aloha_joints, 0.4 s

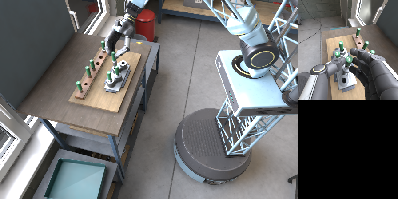R joints 7 42 -35 108 -100 -74 127, 711 -183 1018, 45 61 -65, 81 -59 1, 16, tips 0 -19 175, 30 13 177, 0 21 179, -30 14 177. Torso joints 536. Base. Camera 591 679 1771, -5 -59 -81, -100 6 2
[0.131, 0.732, -0.603, 1.888, -1.739, -1.294, 2.216, 0.11, 0.000, -0.019, 0.175, 0.030, 0.013, 0.177, 0.000, 0.021, 0.179, -0.030, 0.014, 0.177, 0.536, 0.000, 0.000, 0.000]

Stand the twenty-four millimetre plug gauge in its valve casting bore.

[0.131, 0.742, -0.597, 1.898, -1.735, -1.291, 2.200, 0.01, 0.000, -0.014, 0.174, 0.030, 0.013, 0.177, 0.000, 0.012, 0.176, -0.030, 0.015, 0.177, 0.536, 0.000, 0.000, 0.000]
